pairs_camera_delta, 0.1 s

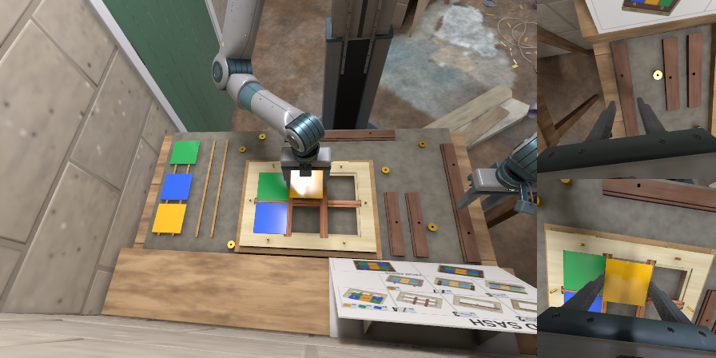R 117 10 877, 13 45 88, 99 1 -15, 99. L 558 70 771, 14 44 89, -99 -2 16, 49. Base. Camera 881, -13 -44 -89

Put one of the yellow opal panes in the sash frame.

R: position x=+2 y=+5 z=+11 grip=-10 | L: position x=+0 y=+0 z=+0 | base forward=+0 left=+0 turn_left=+0.0
